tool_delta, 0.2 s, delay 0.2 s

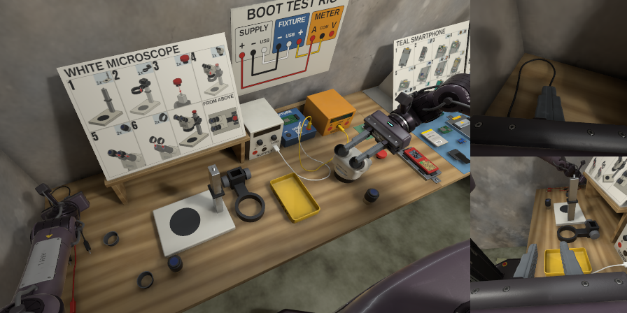R 306 525 448, -83 41 -38, -41 0 91, 34. L -545 725 429, -50 58 64, 79 0 61, 0. Base. Camera 762, -1 77 64, 100 1 0

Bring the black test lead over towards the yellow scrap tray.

R500499500 L551501424493504504500 B500500500
